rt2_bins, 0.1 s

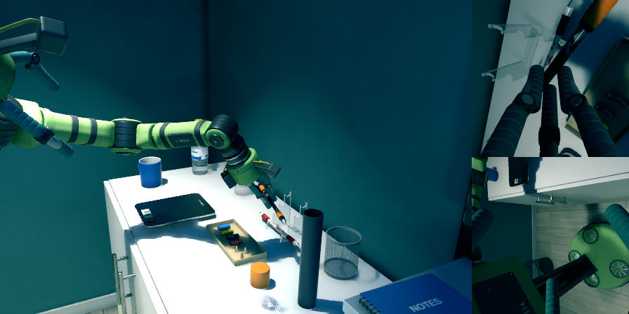R 444 -27 1230, -3 74 -68, 91 -26 -32, 102. L 583 526 915, 42 33 -84, 11 -94 -31, 16. Camera 818 -380 1355, -32 89 -33, 94 34 0

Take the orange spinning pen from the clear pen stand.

0 128 128 128 128 128 128 0 122 109 126 125 138 110 255
